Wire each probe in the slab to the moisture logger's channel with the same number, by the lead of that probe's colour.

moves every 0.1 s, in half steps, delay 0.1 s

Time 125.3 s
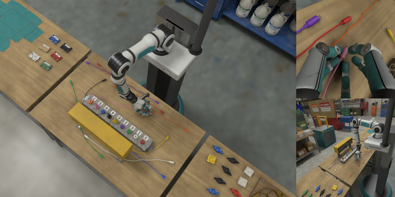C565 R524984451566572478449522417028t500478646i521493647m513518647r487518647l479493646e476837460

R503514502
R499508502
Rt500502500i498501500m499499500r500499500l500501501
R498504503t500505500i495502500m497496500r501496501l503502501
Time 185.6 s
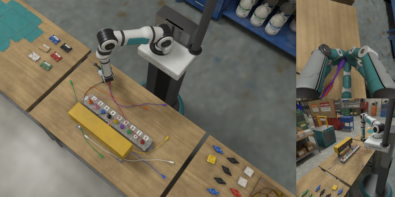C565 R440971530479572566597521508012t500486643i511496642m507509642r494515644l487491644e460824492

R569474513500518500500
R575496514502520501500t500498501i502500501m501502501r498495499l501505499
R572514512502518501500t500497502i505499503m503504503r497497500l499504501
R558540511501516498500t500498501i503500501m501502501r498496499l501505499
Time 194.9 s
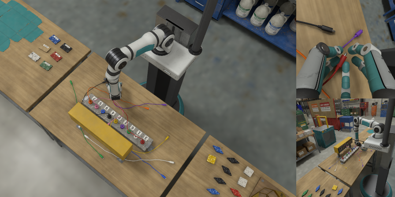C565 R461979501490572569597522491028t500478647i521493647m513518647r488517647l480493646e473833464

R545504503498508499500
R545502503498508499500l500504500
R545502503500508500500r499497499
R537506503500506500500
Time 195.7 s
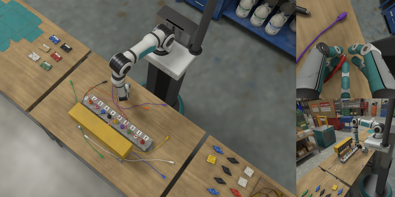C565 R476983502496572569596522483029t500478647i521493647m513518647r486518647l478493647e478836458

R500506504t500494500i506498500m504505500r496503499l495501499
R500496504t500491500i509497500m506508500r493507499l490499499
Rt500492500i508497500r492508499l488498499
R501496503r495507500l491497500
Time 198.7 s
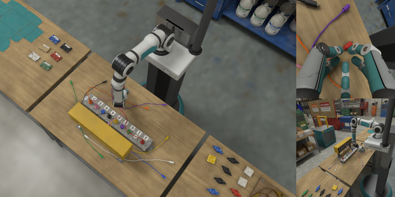C565 R474979488502572570594522475028t500478646i521493647m513518647r487518646l479493647e482833455

R505500531498524499500t500493500i506498500m504505500r497505500l494498500
R505502540500528500500t500492500i507497500m505506500r496506500l492498500
R505502540500528500500i506498500l494498500
R506502538500528500500m502503500r498503500
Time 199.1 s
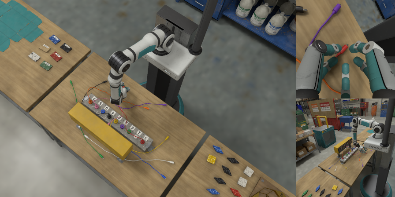C565 R476979494513572568589521460040t500471646i526491646m517522647r484522646l473491647e477833460

R506502538500528500500
R507502539501528498500
R507504536500526500500
R503512523500516500500
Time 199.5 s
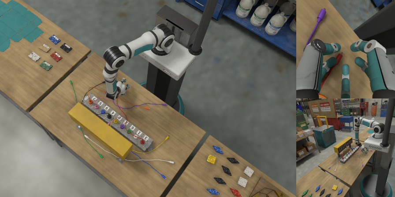C565 R477980502528572564579521442044t500470647i529491647m518524647r483524646l471491647e470834468

R502520508
R502520501
R502516501
R502512501
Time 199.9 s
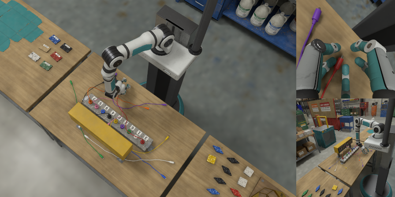C565 R478984504531572563576521439044t500470647i529491647m518524647r483524646l471491647e467837471

R502508501t500502500i498501500m499499500r501499500l502501500
R500506500t500505500i495502500m497496500r503496500l505502500
R500508500t500508500i492503500m495493500r504494500l507503500
R500508500t500507500i493502500r504493501l503502501
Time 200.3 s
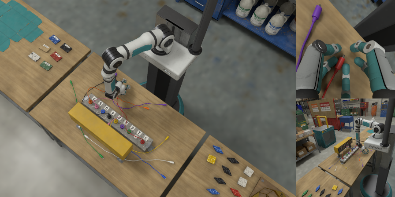C565 R478986503530572563576521439038t500473647i526492647m516522647r486522646l476491646e467839470

R498508499t500505500m497496500r501497501l503502501
R500506500t500501499i499500499m499499499r498500500l499501500
Rt500502498i495501497m497496497r499497498l502503498
Rt500505497i491503495m494493495r501493496l505505496
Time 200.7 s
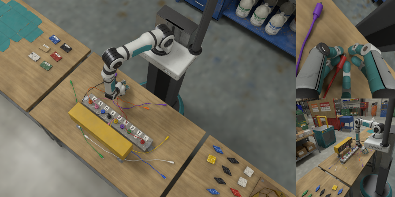C565 R477987503530572563576521439026t500479646i521493646m513517646r491517645l483491645e467841470

Rt500506498i491503496m494492496r502492497l506505497
R501496503
R501488503
R501480503t500502499i498501499r501493497l504505497
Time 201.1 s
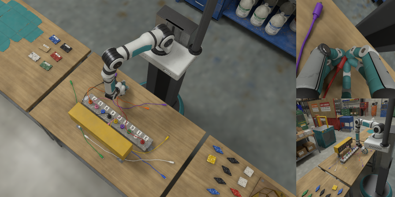C565 R477987503530572563576521439014t500485644i512496642m507510642r493516644l486491644e467841470

R502478501m499498499l505506497
R500484500i498501500l505506498
Rt500501500
Rr501492497
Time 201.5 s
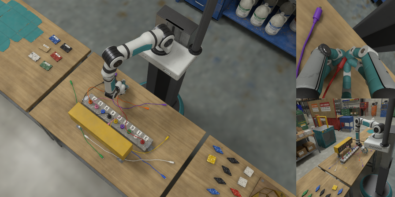C565 R477983503530572563576521439012t500486643i511496642m506509642r493516644l487492644e467837470

hold
Rt500502499i498501499
hold
Rt500502500m499498500l505506497
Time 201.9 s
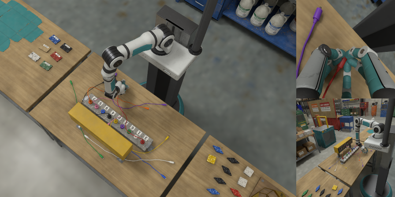C565 R477983503530572563576521439012t500486643i510496642m506509642r494516644l487492644e467837470

R502498501t500497502i504499502m502503503r497497500l499504500
hold
Rt500496503i507498504m504506504r496500502l495502503
Rt500497502r496499502l496503503
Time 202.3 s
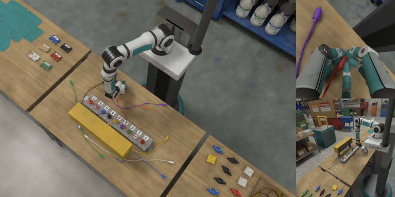C565 R477983503530572563576521439016t500484645i513495644m508511644r492517645l485492645e468837470

Rr496498502l496504502
R502502501r497497500
R502508501r498496499l500504499
R501512503t500498500i502500500m502502500r498497499l499503499
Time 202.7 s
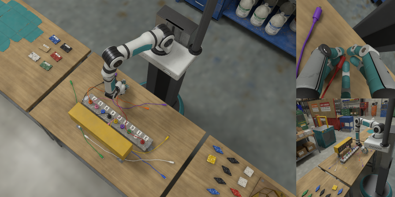C565 R478984503530572563576521439023t500481647i518494646m510515647r488518648l480493648e468837470

R501504505t500495500i505499500m504504500r496500499l496502498
R503490506t500491500i508498500m505507500r493503498l492501498
R502476504t500491500i509497500m506508500r492506498l490499498
R499472497t500501500i499500500m500499500r499499499l500502499
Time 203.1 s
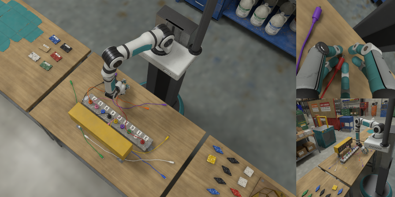C565 R478983503530572563576521439034t500475647i523493646m514520647r483520647l474493646e467838470

R489478480t500505500m498497500r503497500l504501500
R483488467r506496500l507500501
R478494459
R478494459r503499500l503499500
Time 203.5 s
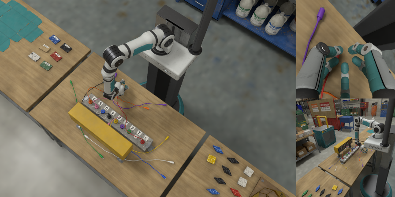C565 R475980498530572563576521439030t500478647i521493646m514518647r485518646l476493647e469834469

R478494459l502500500
R481494466
R488496481
hold
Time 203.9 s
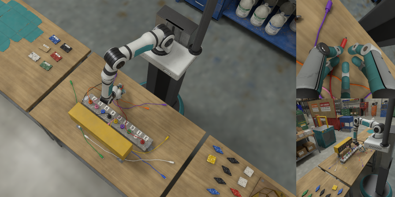C565 R470979490530572563576521439028t500478647i521493646m513518646r487518646l479493647e471835467

hold
hold
R506506517500496500500
R510514531499492502500
R513518538499490502500
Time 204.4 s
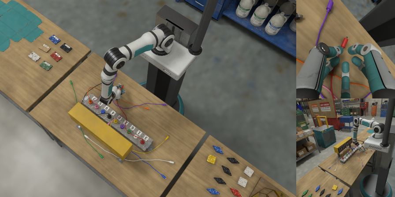C565 R470979491530572563577521440028t500478647i521493646m513518646r487518646l479493647e471835467

R512516535499490502500
R510518527500492500500
R506520517
R502520508
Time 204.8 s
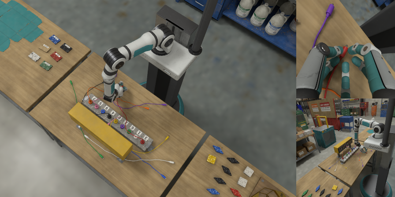C565 R473983498525572565581521445028t500478647i521493646m513518646r487518646l479493647e470837467

R500514504
R501508503
Rt500502500i499500500m499499500r500499500l501501500
R502504501t500505500i496501500m497496500r501497501l503502501
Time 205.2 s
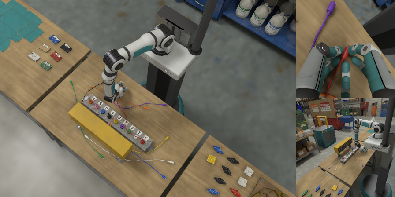C565 R473986499525572565581521445027t500478647i521493646m513518646r489517646l481493646e469840467

R500504500t500505500r501497501l503502501
R501504498t500505500i496502500m497496500r501497501l503502501
R501504498t500504500i496502500m497496500r501497501l502502500
R500504500t500502499i498501499m498498499r500498500l501502499
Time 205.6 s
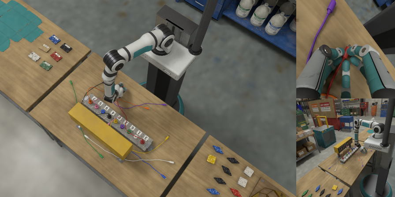C565 R473987498525572565581521445018t500483647i517494646m511514647r492514646l486494646e469841467

Rt500504497i494502496m496495496r501495497l505503496
R501502503t500501500i498500500m499499500r498499501l499502501
R501502503t500500501
Rr496499502l497502502
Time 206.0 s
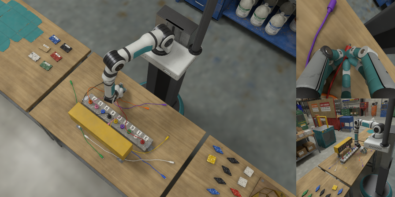C565 R473988498525572565581521445011t500487646i513496644m508511645r494512645l488494645e469842467

R501500503l497503502
R501492503r495499502
R501484503t500502500i499501500m499499500r497498501l497502501
R501476503t500502499i499501499m498498499r500497499l502502499
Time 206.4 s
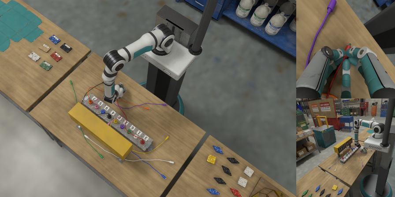C565 R473987498525572565581521445013t500486647i513495646m509512647r493512647l487494647e469841467

R501470503t500505497i494502497m496494496r505492495l509504495
R502468501t500508496i489503495m493491494r508489493l513505493
R502468501i490503495r507489493
R502472501
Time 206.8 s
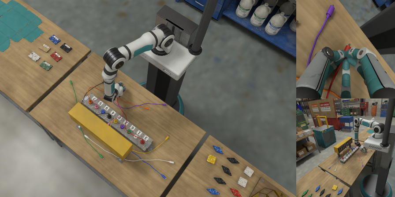C565 R473982498525572565581521445007t500489645i510497645m506509645r494511646l488494646e470836467

R501478503
R501488503l510505494
hold
hold
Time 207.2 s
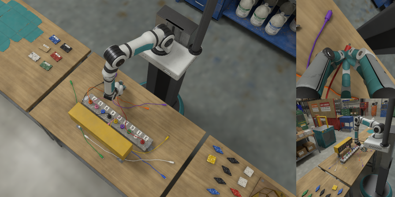C565 R473977498525572565581521445006t500490645i510497645m506508645r494511646l489494646e470831468

hold
hold
R505472512500492500500
R510452527500482500500
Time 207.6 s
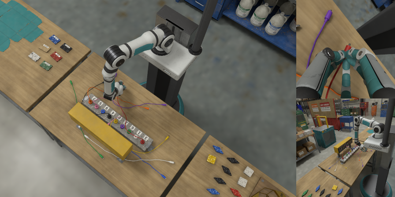C565 R473977498525572565581521445006t500490645i510497645m506508645r494511646l489494646e470832468

R519460551499464502500
R527484572500448500500
R529510573502444501500
R527530565502448501500
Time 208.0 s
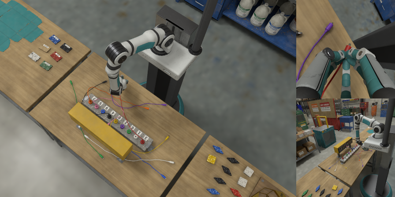C565 R476970508508572569592521467005t500490645i510497645m506508645r494511646l489494646e474823468

R520542544500460500500
R510548522498478499500
R502544508500490500500
R501532503
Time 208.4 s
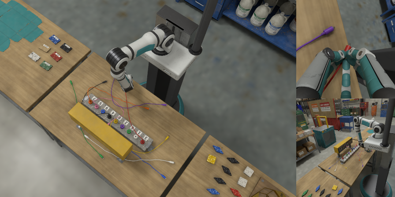C565 R479978517489572568598521494005t500490645i510497645m506508645r494511646l489494646e474833464

R501516503
hold
hold
hold
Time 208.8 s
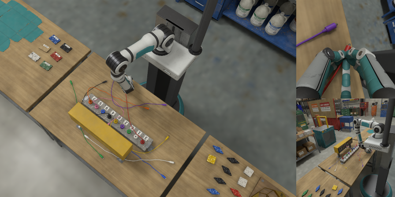C565 R479983518487572569598522495005t500490645i510497645m506508645r494511646l489494646e473838463

R500508500
R500516500
R501516503
R501512503
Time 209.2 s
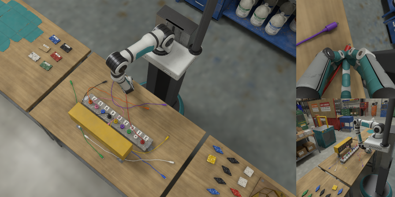C565 R479985517487572569598521495005t500490645i510497645m506508645r494511646l489494646e473840462

R499502506t500498499i499500498m500499498r501496497l503503497
R498492511t500486501i512496501m507510501r493507500l490499500
Rt500480501i520494501m512517501r487515500l481496500
Rt500481502i519494502m512516502r487515501l481496501
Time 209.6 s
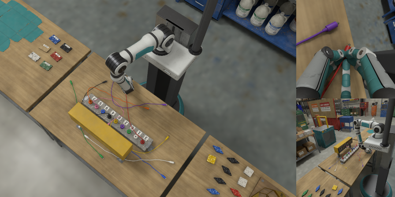C565 R479986518487572569598522495011t500486645i512496645m507510645r493512646l487494646e472841463

R501498503
Rt500496500m504505501r496505501l494498501
hold
Rr497503501l496499501
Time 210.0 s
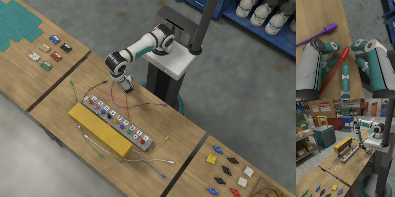C565 R479985519487572569598522495047t500468647i530490647m519525646r482524646l471491646e472840463

R500500500r497504501
R500498500l495499501
R499494502r497504501l495499501
R501486503r497503501
R501476503
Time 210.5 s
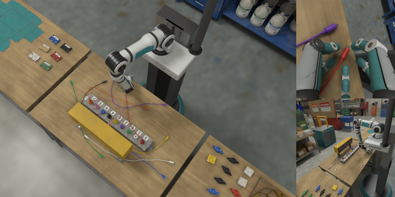C565 R479984519487572569598522495050t500468647i531490647m519526647r480528647l468490647e472839464

R502472501r501499500l501500500
R501480503r501498500l502501500
R501492503
hold
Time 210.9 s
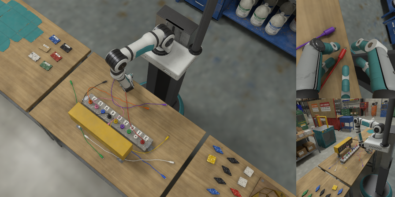C565 R479980519487572568598522495050t500468647i531490647m519526647r480527647l468490647e473835464

hold
R501468494t500503500i496501500m498497500r503497500l504501500
R495442488499504502500t500507500i493502500m496495500r505494500l507502500
R460462493499512502500t500505500i495502500m497496500r504495500
R424502507500518500500t500505500i494502500m497496500r504495500l506502500
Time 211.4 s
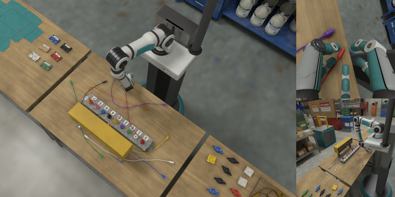C565 R478974517488572568597522494043t500471647i528491647m518524647r482524647l471491647e475828464

R418526512501518498500t500505500i495502500m497496500r503495500l505502500
R439530513500512500500t500502500i497501499m498498499r502497499l503501499
R464522509500506500500t500505498i492503496m495494497r505493496l508502496
R483512506t500501500i499500500m499500500r501499500l501500500
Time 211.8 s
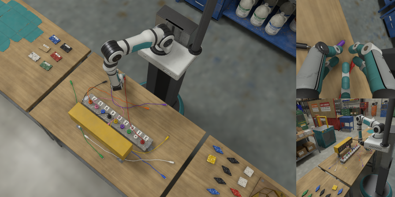C565 R464977519496572569596522483031t500477647i522493647m514519647r486519647l478493647e466830475

R494504503t500503499i496501499m498497499r503496499l504501499
R499500502499500502500t500505498i493502497m496494497r504494497l507502497
R500500500t500499500i501500500m501501500r499501500l499500500
Ri504499502m502502502r497504502l496499502
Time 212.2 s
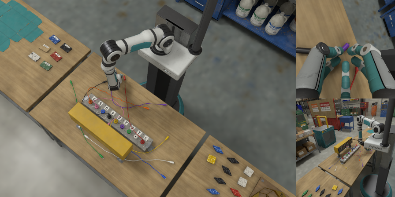C565 R461979519497572569596522482022t500480645i517494645m511516645r490514645l483494645e465832477

R501500503500502500500t500497502
R498506511500516500500
R494514518500530500500
R493518524500536500500
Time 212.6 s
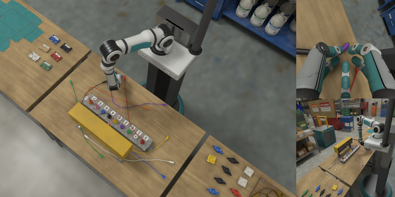C565 R461979520500572569595522477028t500478646i521493647m513518647r487518647l479493647e464832478

R493518524500534500500
R496518519500520500500
R501520514
R504518509
